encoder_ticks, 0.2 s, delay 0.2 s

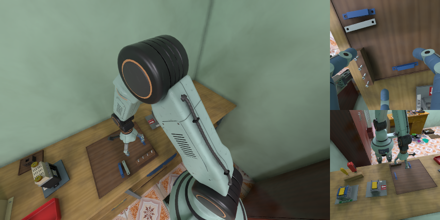R joints -19 27 119 4 28 58, 400 153 134, 1 6 -100, 73 -68 -4, 109, tips 0 -63 147, 54 31 147, -54 31 147. Torso joints 316. Base. Camera 34 164 768, 55 -39 -73, -58 -82 0
1835,2353,3405,2095,2369,2709,109,0,-63,147,54,31,147,-54,31,147,316,0,0,2048

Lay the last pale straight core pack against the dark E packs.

1656,2401,3383,2049,2347,3370,110,0,-63,147,55,32,147,-55,31,147,316,0,0,2048
